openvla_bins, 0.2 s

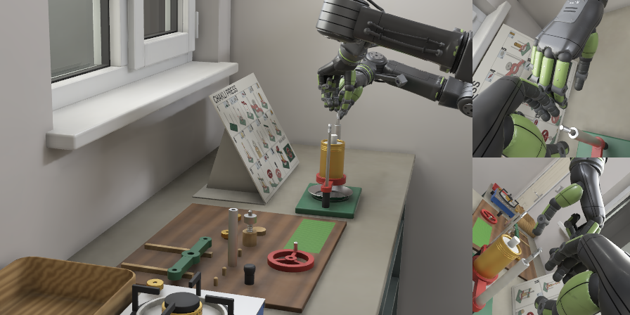R 269 -122 1994, -46 87 -19, -36 -38 -85, 32, tips 15 25 124, 21 76 126, 3 68 125, -12 70 122, -28 72 109. L 259 -135 1921, -4 96 27, 42 26 -87, 34, tips 15 -21 125, 23 -68 124, 6 -71 126, -10 -41 60, -22 -40 55. Base. Camera 588, 2 -97 -25

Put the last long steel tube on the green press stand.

128 128 128 128 128 128 86 128 128 128 127 125 128 128 128 128 128 128 128 128 128 128 122 104 107 129 120 126 102 128 128 128 128 126 128 128 128 128 128 128 128 127 127 128 128 128 128
